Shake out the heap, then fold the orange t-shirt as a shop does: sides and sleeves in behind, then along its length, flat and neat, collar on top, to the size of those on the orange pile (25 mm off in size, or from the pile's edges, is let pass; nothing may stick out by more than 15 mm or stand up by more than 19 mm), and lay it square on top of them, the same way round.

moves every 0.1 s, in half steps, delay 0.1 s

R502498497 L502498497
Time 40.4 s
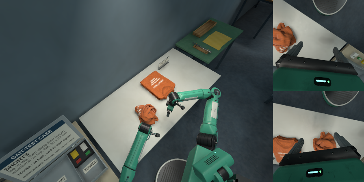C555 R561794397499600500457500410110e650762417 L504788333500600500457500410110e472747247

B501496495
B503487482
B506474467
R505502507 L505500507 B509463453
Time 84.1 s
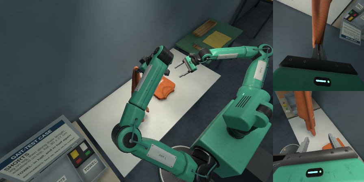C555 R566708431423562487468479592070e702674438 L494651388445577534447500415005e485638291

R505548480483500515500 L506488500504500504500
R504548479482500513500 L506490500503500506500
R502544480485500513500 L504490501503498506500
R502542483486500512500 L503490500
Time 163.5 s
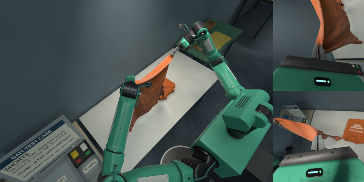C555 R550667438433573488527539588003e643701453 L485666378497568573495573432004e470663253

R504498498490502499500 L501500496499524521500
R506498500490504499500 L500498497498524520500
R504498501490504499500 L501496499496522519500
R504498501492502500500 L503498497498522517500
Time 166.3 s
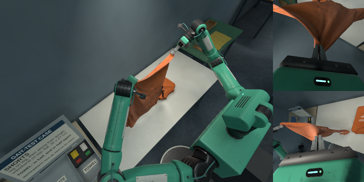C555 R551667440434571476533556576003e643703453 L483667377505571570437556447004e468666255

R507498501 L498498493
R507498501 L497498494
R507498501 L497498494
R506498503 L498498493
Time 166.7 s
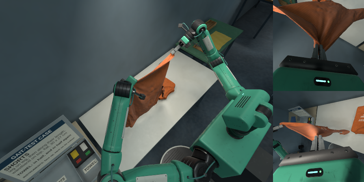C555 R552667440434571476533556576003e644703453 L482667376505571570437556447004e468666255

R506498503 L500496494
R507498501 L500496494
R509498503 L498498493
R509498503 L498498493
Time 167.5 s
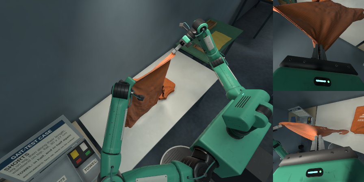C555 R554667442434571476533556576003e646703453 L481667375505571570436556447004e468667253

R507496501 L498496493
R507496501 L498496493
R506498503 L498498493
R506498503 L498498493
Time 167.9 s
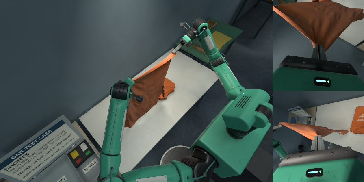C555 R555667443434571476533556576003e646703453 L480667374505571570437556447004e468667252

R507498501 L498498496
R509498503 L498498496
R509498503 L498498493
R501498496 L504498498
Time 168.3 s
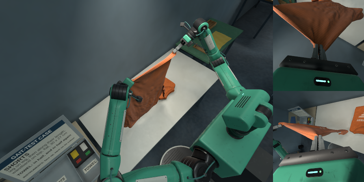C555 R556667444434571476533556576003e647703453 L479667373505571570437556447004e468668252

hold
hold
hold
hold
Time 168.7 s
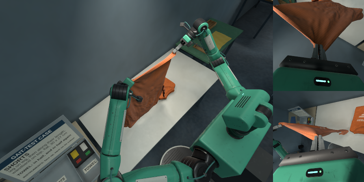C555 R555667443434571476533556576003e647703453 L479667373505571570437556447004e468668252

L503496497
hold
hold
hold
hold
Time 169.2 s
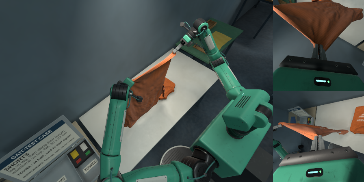C555 R555667443434571476533556576003e647703453 L479667373505571570437556447004e468668252

hold
hold
hold
R501458496e500456503 L504458498500484486500
R503412491e487420499 L511412497499470472500e502482518
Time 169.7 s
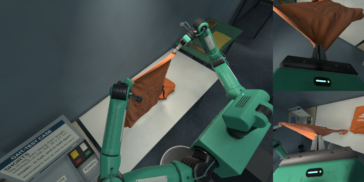C555 R555664443434571476533556576003e647700454 L479664374505571570442559444004e469666253

R522356477 L528358477498466468500e522430529
R529328469 L532330469496466466500e536404529
R485370513e470374474 L488366516498468470500e530424561
R427430577e461396469 L429430579499470472500e519454600
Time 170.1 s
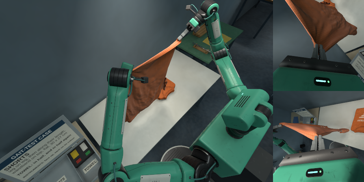C555 R556633441434571476533556576003e640674450 L482632372505571570474568432004e475650262

R413524602 L410526599499470472500e498500581
R436650571 L431650573499468472500e468562508
R486688515 L482686516499472475500e460586446
R573510423 L571514421501484484500e495516427
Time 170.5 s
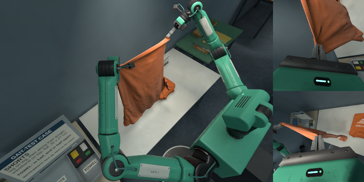C555 R542655456435572476534556576003e641684452 L468655388505572569505569428004e471658266

R621344372 L621350369e529444445
R559342440 L556346435e530434523
R452428554 L451428552e517462601
R397546609 L397546612e491510588
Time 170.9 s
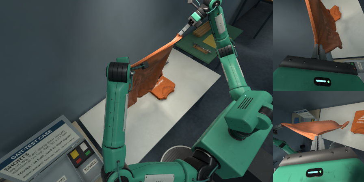C555 R555627443433571477532555577003e638668448 L480627374505570571507571429004e476647267

R415680590 L411682595e461576507
R481686523 L475688523e459588442
R581494414 L578498414e499510422
R629326363 L629332360e532438451
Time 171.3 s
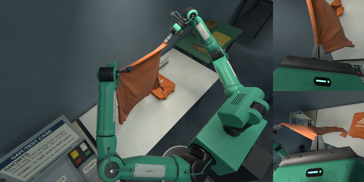C555 R546651452435571475534557575003e645682452 L471651384506572570509569428004e472656260

R558346442 L556350435e528438535
R445430558 L445432558e515462610
R392564615 L389564621e487518587
R409696596 L405698603e458582504
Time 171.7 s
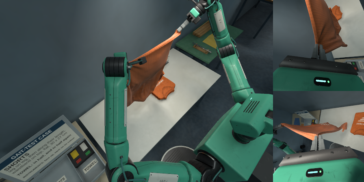C555 R549632449433571477532556577003e635670448 L474632380505571570507570429004e475649271

R463722545 L456722547e455600452
R515626487 L508628488
R544528456 L538534456
R536496465
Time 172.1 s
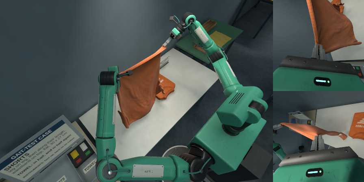C555 R544664455434571476533556576003e646691454 L469664386505571570508570429004e469662261

L507504490
hold
hold
hold
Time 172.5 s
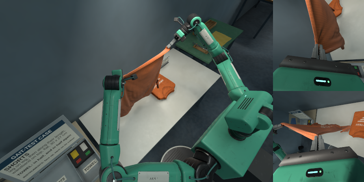C555 R544665454434571476533556576003e645691453 L469665385505572570508569428004e469663262

hold
hold
hold
hold
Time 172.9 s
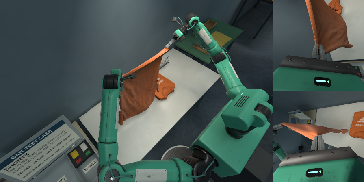C555 R545664453434571476533556576003e646691453 L471664384505571570507570429004e469663262

hold
hold
hold
hold
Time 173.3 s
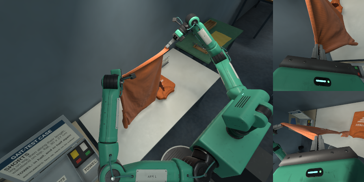C555 R544665455434571476533556576003e646691453 L469665385505572570508569428004e469663262

hold
hold
hold
hold
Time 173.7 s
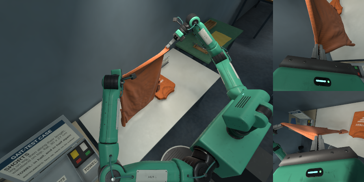C555 R545664454434571476533556576003e646691453 L470664384505571570508570429004e469663262

hold
hold
hold
hold
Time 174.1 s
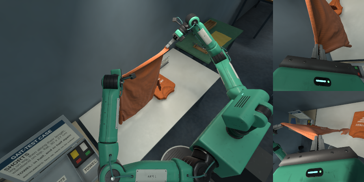C555 R544664454434571476533556576003e646691453 L470664385505571570508569428004e469663262

hold
hold
hold
hold
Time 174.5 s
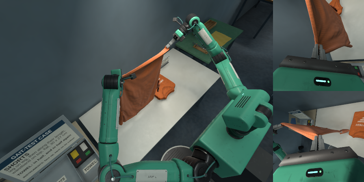C555 R545664454434571476533556576003e646691453 L470664385505571570508569428004e469663262

hold
hold
hold
hold
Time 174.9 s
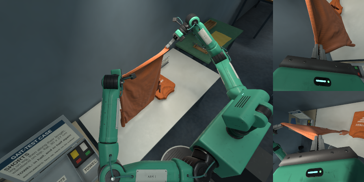C555 R545664454434571476533556576003e646691453 L470664385505571570508569428004e469663262

hold
hold
hold
hold
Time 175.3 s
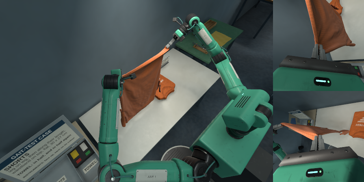C555 R544664454434571476533556576003e646691453 L470664385505571570508569428004e469663262

hold
hold
hold
hold
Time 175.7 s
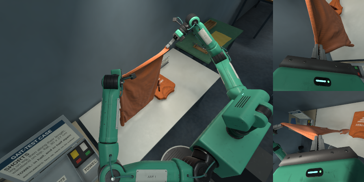C555 R545664454434571476533556576003e646691453 L470664385505571570508569428004e469663262

hold
hold
hold
hold
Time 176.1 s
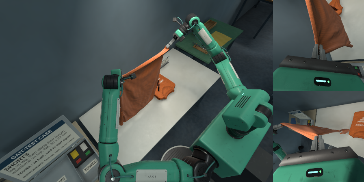C555 R544664454434571476533556576003e646691453 L470664385505571570508569428004e469663262

hold
hold
hold
hold
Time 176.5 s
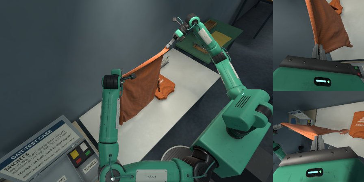C555 R545664454434571476533556576003e646691453 L470664385505571570508569428004e469663262

hold
hold
hold
hold
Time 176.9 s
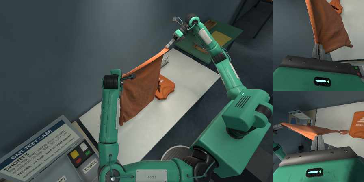C555 R545664454434571476533556576003e646691453 L470664385505571570508569428004e469663262

hold
hold
hold
hold
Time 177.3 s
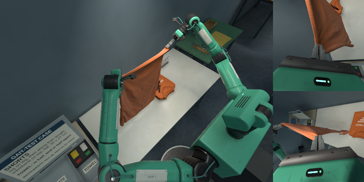C555 R545664454434571476533556576003e646691453 L470664385505571570508569428004e469663262

hold
hold
hold
hold
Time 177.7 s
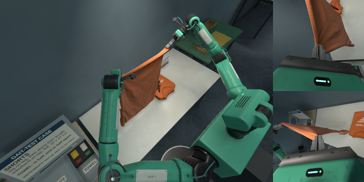C555 R545664454434571476533556576003e646691453 L470664385505571570508569428004e469663262

hold
hold
hold
hold
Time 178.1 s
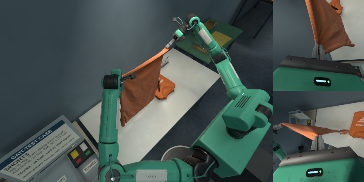C555 R545664454434571476533556576003e646691453 L470664385505571570508569428004e469663262

hold
hold
hold
hold
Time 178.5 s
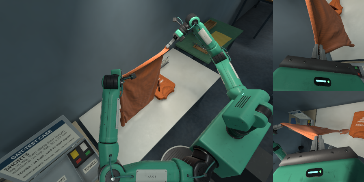C555 R545664454434571476533556576003e646691453 L470664385505571570508569428004e469663262

hold
hold
hold
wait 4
B500498502
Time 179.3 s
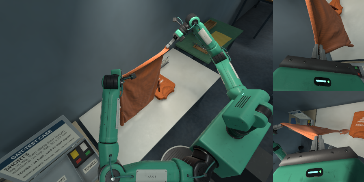C555 R545664454434571476533556576003e646691453 L470664385505571570508569428004e469663262

B501490511
B502479523
B504467535
B506457546
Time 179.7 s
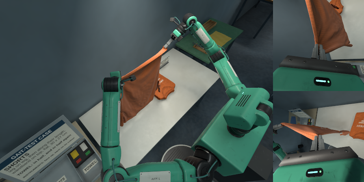C555 R539664454436571472528556578003e641691461 L469664380501571570512570429004e477663259

B507448556
R507500505 B508442562
B509440565
B510438569
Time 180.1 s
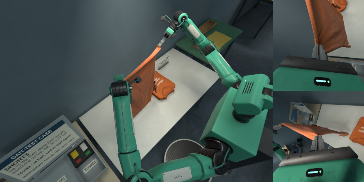C555 R528664458442571460513556582003e626691482 L473664373487571569525569432004e501663253

B510437570
B509440565
B508445559
B507453551
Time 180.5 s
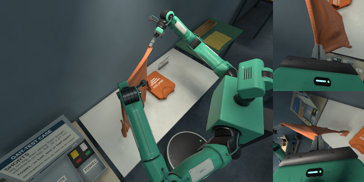C555 R513665458451571450496556583003e604691501 L476664363474571565538569439004e529663252

B505462542
B503471532
B502483519
hold
